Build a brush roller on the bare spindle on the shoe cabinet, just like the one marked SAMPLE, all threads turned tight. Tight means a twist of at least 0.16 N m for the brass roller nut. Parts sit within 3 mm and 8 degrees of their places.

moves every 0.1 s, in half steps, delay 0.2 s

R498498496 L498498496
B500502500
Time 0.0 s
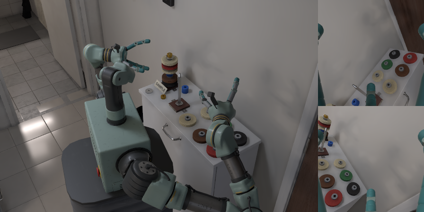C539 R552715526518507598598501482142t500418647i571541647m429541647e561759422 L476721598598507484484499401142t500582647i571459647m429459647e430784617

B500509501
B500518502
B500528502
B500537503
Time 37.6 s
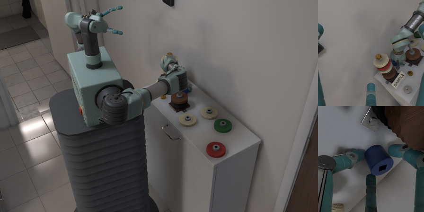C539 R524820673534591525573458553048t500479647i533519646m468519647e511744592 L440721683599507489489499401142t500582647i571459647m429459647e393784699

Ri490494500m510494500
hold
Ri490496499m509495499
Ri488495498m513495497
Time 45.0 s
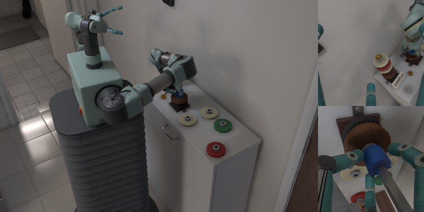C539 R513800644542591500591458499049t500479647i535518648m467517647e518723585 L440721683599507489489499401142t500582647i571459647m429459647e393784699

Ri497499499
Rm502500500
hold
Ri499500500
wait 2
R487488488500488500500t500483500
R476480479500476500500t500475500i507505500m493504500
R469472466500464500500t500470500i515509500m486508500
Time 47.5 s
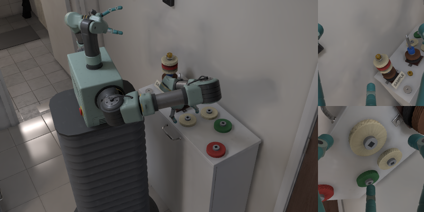C539 R521803607531590531565457563120t500432646i559534647m441534647e538718538 L440721683599507489489499401142t500582647i571459647m429459647e393784700

hold
Rt500522502i499500500m501500500
R500498497t500526502
Rt500522503
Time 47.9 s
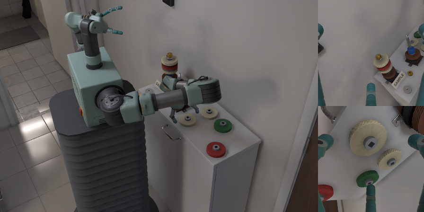C539 R521803607531590531564457563120t500432646i559534647m441534647e538718537 L440721683599507489489499401142t500582647i571459647m429459647e393784700

Rt500529495
Rt500530490
Rt500530488
Rt500526484
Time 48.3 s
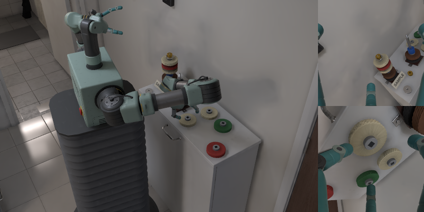C539 R521803607531590531564457563095t500467647i558534647m442534647e538718537 L440721683599507489489499401142t500582647i571459647m429459647e393784700

Rt500521487
Rt500518489
Rt500514492
Rt500513492
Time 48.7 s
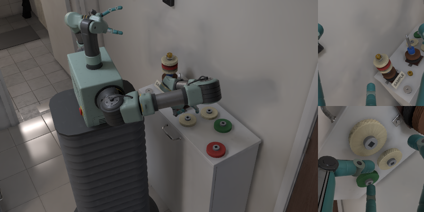C539 R521803607531590531564457563075t500498631i558534647m442534647e538718537 L440721683599507489489499401142t500582647i571459647m429459647e393784700

Rt500513492
Rt500512491
Rt500512489
R500508497t500509486
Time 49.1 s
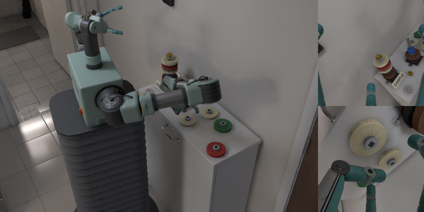C539 R521803607531590530564457563085t500517620i558534647m442534647e538718537 L440721683599507489489499401142t500582647i571459647m429459647e393784700

R500526497t500506488
R500552497
R500572497t500501496
R500582497t500500498
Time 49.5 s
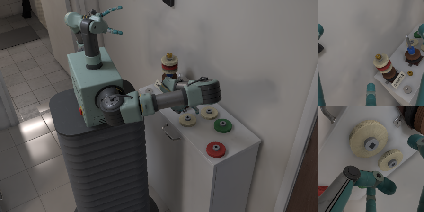C539 R521805607531590531564457563092t500528605i558534647m442534647e539720537 L440721683599507489489499401142t500582647i571459647m429459647e393784700

R500576497t500499497
R498564496
R498546496t500499498
R498530496t500499498
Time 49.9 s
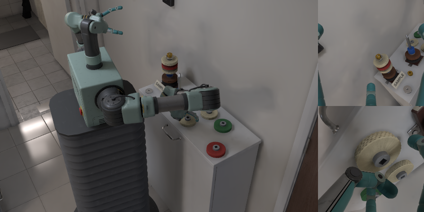C539 R521817607530590530565457563093t500528602i558534647m442534647e539730539 L440721683599507489489499401142t500582647i571459647m429459647e393784700

Rt500499498
R499506499
hold
hold
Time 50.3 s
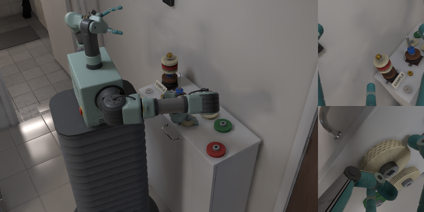C539 R521823607531590531564457563092t500527599i558534647m442534647e539735540 L440721683599507489489499401142t500582647i571459647m429459647e393784700

Rt500501501
Ri492495500m508496500
R498496496t500501501i489493500m510494500
Rt500501502i490494500m510494500
Rt500500501i493496500m507496500
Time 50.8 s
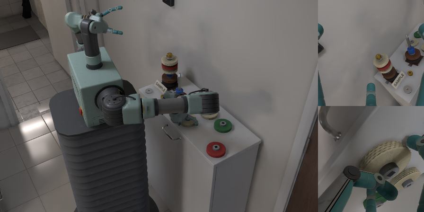C539 R521824607531590530564457563087t500528599i554532647m445532647e539735540 L440721683599507489489499401142t500582647i571459647m429459647e393784700

Rt500499498i491496499m510495499
Ri487495499m513494499
Ri485494499m516494499
Ri481495499m519495499
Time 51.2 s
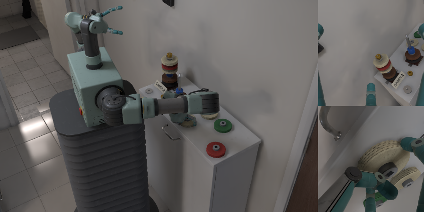C539 R521824607531590531564457563078t500527599i550527646m450527647e539735540 L440721683599507489489499401142t500582647i571459647m429459647e393784700

Ri479497499m521498499
Ri478499498m522500498
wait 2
R499470499
R499438501
R497400506
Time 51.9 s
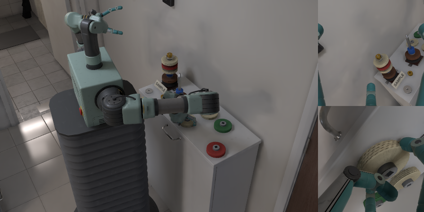C539 R521824607531590531564457563077t500527598i549526646m451527646e539735540 L440721683599507489489499401142t500582647i571459647m429459647e393784700

R495378509
R494366513
R492362517
R491362525e480404504
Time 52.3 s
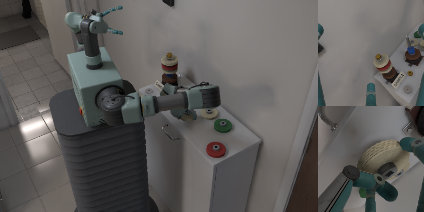C539 R521811608531590531564457563077t500527598i549526646m451527646e539725539 L440721683599507489489499401142t500582647i571459647m429459647e393784700

R489366530
R485370540
R483374552500502500500
R478386569
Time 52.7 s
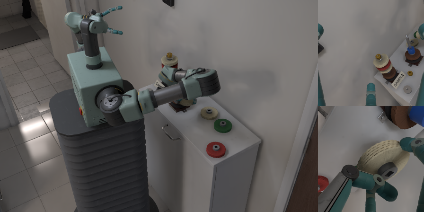C539 R520791611531590531564457563077t500527598i549526646m451527646e536708539 L440721683599507489489499401142t500582647i571459647m429459647e393784699

R474400585
R471430598
R471460601500502500500
R477492585
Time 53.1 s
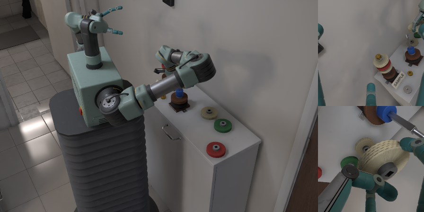C539 R517769623531590530565457563077t500527598i549527646m451527646e530695546 L440721683599507489489499401142t500582647i571459647m429459647e393784699

R483510560
R490512532
hold
hold
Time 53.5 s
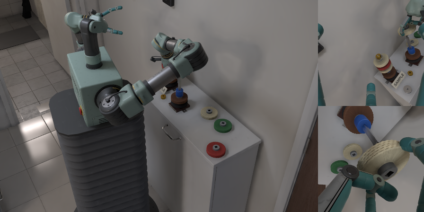C539 R513765637531590529566457562077t500527598i549527646m451527646e525693560 L440721683599507489489499401142t500582647i571459647m429459647e393784699

hold
hold
hold
R497500497
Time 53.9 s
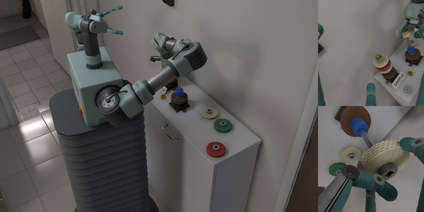C539 R512767640531590530566457562077t500527598i549526646m451527646e524694562 L440721683599507489489499401142t500582647i571459647m429459647e393784699

R497504497
R497508494
R497510494
R497512494
